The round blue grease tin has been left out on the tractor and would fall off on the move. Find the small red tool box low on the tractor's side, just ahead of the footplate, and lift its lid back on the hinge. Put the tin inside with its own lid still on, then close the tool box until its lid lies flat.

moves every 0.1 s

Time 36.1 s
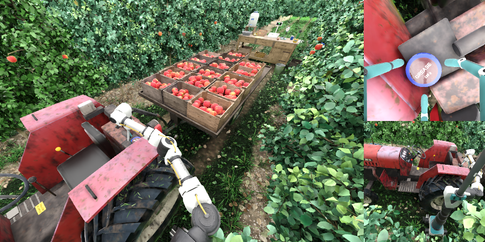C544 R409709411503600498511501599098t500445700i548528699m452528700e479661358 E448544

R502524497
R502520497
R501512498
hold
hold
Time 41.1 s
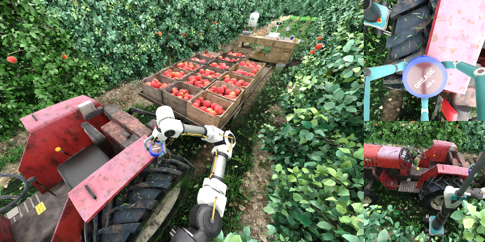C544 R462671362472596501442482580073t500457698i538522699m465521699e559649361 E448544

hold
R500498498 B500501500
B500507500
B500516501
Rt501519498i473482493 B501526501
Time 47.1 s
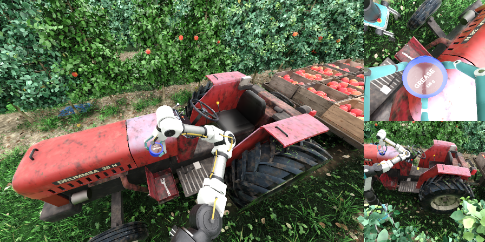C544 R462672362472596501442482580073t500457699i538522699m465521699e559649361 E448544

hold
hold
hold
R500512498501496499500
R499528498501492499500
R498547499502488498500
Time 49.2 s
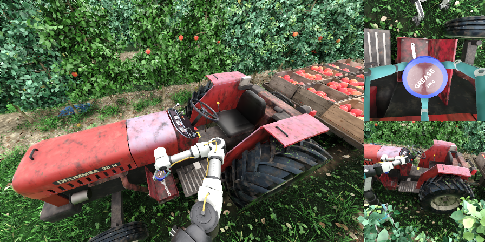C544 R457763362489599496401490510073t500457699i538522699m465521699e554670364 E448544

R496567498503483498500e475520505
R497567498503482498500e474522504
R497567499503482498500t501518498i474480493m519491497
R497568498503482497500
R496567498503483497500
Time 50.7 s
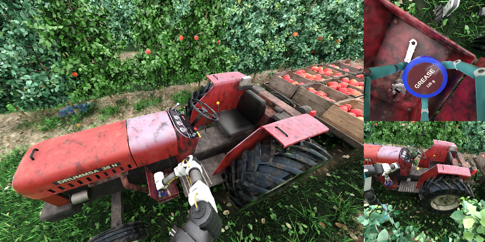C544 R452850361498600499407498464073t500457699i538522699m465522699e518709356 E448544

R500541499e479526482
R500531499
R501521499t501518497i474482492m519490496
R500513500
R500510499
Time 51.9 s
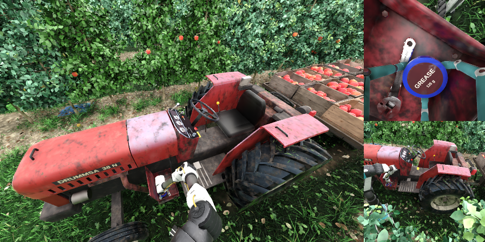C544 R452863361498600500407498464075t500456698i539522699m464522699e510719349 E448544

Rt500499500i501501500m499501500
Rt500499500i501501500m499501500
Rt500498500i501501500m498501500
Rt500495500i504502500m494503500
Rt500491501i508504500m490505500
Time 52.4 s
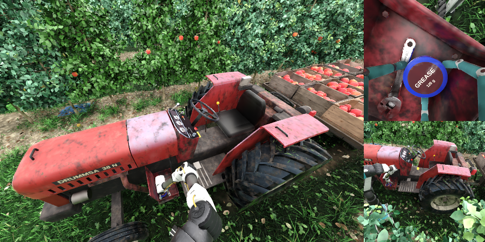C544 R452863361498600500407498464082t500453699i542524699m461523699e511719349 E448544

Rt500494501i507503501m492504500
Ri502501501m496502500
R500497499
R500489499m500499500
R500479499t500503500i498499500m502498500
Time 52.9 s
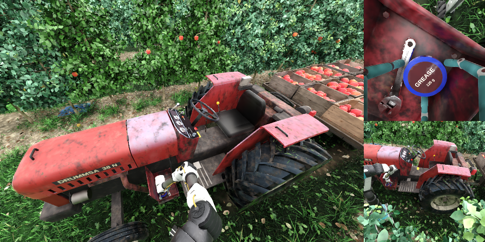C544 R452862361498600500407498464095t500447699i546527700m454527699e511718350 E448544

R500469499t500508500i494496500m507495500
R501463499t500511500i490494500m510494500
R500456499t500505500i493496500m507496500e517472519
R500450499i499500500m501500500
R500448499t500502500i498499500m502499500
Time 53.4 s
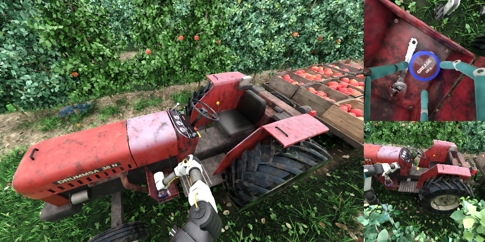C544 R452844361498600500407498464076t500455700i539522700m462522699e518708357 E448544

R501451499t500509499i489494498m510494499
R500460499t500502500i498499500m502499500
R500471499t500505499i493496499m506496499
R500483498t500497501i504503501m496503501
hold
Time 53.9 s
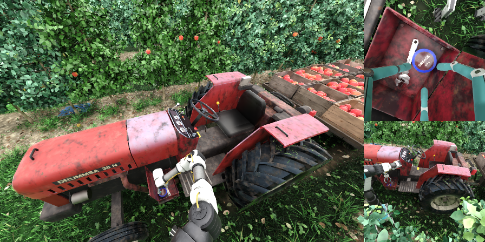C544 R452831361498600500407498464065t500461699i533519699m467519699e524699361 E448544

hold
Rt500499500i502501500
Ri501500500
hold
R500491500t500505500i496497500m504497500
R498478500
R497460502t500505500i496497500m505497500
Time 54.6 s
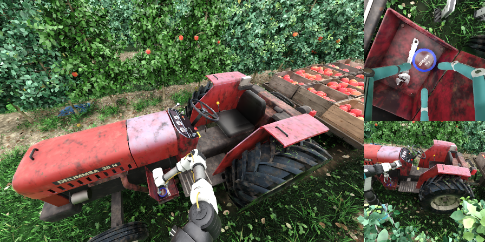C544 R452828361498600500407498464063t500462700i533519700m467519700e525698362 E448544

R496446502t500506500i495497500m505497500e513471510
R495435503i495498500
R495431503t500506499i493496499m507496499
R492430502t500514496i482490495m518489495
R487431500500500498500t500500499i500499500m500500499
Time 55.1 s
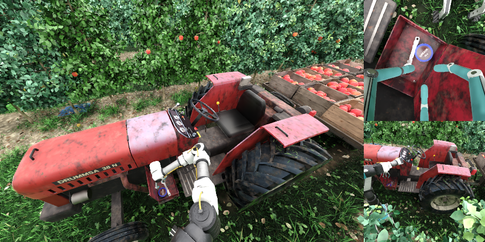C544 R450802363498600500407498464041t500472698i523513698m478513699e532685366 E448544

R477437496501500496500t500496501i504503501m495503501
R463447490502500494500e464484505
R449461484503500492500e442489503
R439476480503500490500
R435489477504500489500i501500500
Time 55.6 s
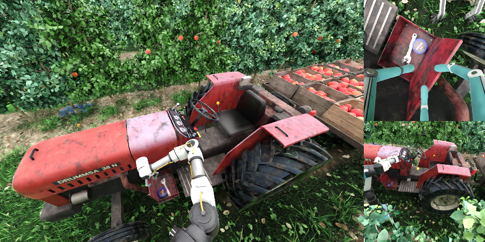C544 R434782359506600502407507464050t500469699i527516699m473516700e515679367 E448544

R433498476504500489500
R444512479504500491500
R463529486503500493500
R488541494502500496500
R508543502e495520492
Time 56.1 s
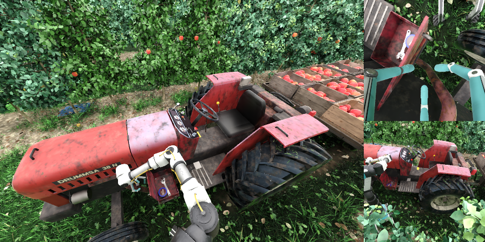C544 R415789353520598507409521465050t500469699i527516699m473516700e487685359 E448544

R525532509
R537514514500500502500
R547502517499500504500
R556499520499500505500
R562504522498500505500t500496501
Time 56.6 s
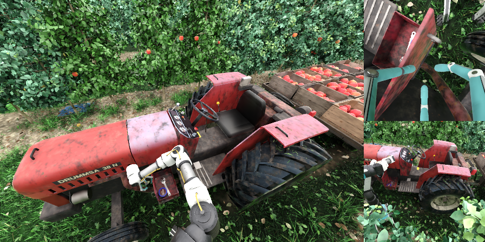C544 R430797359517598507408518465049t500471699i527516699m473516700e501687363 E448544

R563511522498500505500e566494512
R562519522498500505500t500496501e562496507
R559527520498500505500t500496501e556499503
R555534518498500505500t500496501
R549541516498500505500t500496500
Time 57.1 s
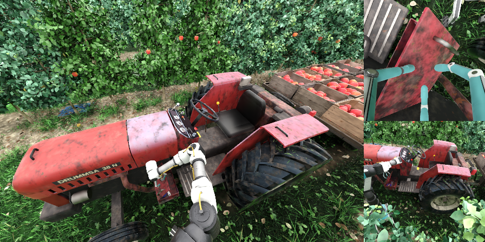C544 R454806368509599504407510464050t500469700i527516699m473516700e526686366 E448544

R541543514498500505500t500496500
R532543511499500504500
R524539508499500504500
R517535505t500499500
R512529504499500503500t500501500
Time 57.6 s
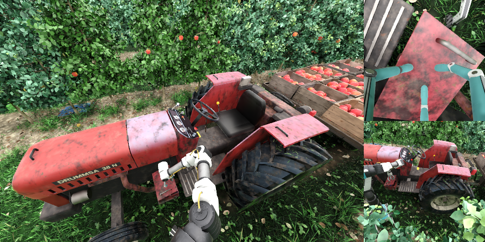C544 R467824373504600501407504464052t500466700i527516699m473516700e534692364 E448544

R509524503499500504500
R507519502t500502500
R505515501t500502500
R502512499e494505499
R500510499
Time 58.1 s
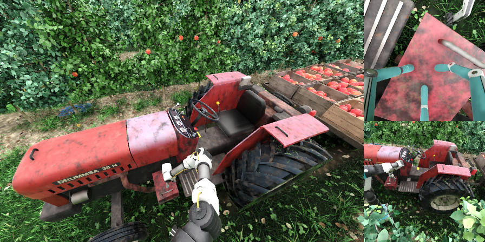C544 R470833374500600500407500464051t500468700i527516699m473516700e534695362 E448544

R500508499
R500506499
R500505498
R500504498
R500504499
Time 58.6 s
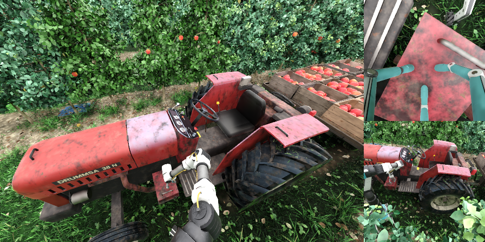C544 R470836373500600500407500464051t500468700i527516699m473516700e532697362 E448544

R500504499
hold
R501503499
hold
hold
R501489498t500495500i504503501m493504501
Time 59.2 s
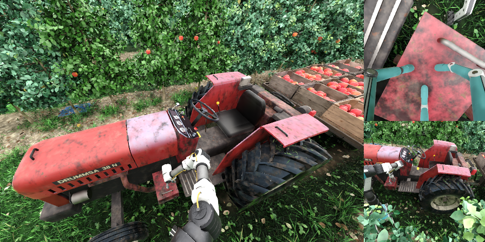C544 R469837374500600500407500464050t500468699i528516699m474515699e532697363 E448544

R501474497t500496500i503502501m494503501
R502456493t500491500i507505500m491505500
R505445486t500489500i510506500m491505500
R510443474
R514446464
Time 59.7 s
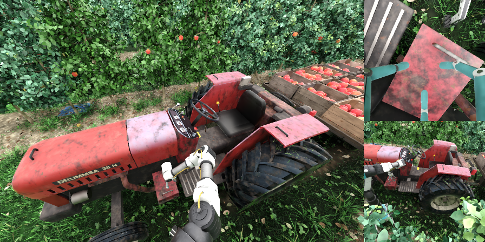C544 R471820370500600500407500464077t500455700i538523700m461522700e542688364 E448544

R517453456e533476498
R517458455
R514468461
R511477471
R506486483
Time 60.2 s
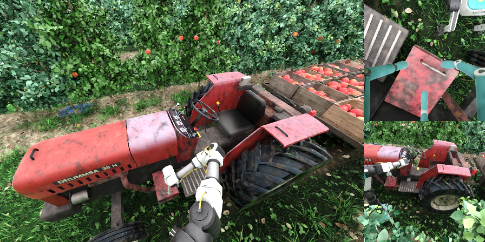C544 R477804354500600500407500464080t500454699i540523700m460523700e553681363 E448544

R503493492
hold
hold
hold
hold
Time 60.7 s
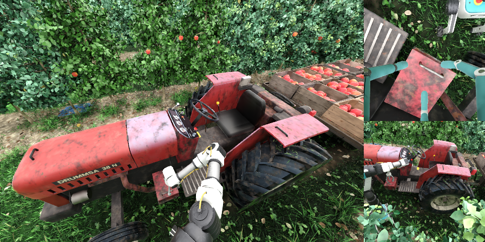C544 R478803352500600500407500464080t500454699i540523700m460523700e554680362 E448544

hold
hold
hold
hold
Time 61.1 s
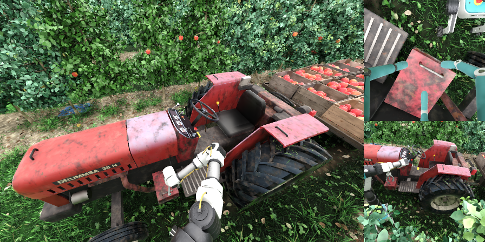C544 R478803352500600500407500464080t500454699i540523700m460523700e554680362 E448544

hold
hold
hold
hold
hold
hold
hold
hold
hold
hold
R500499499
done
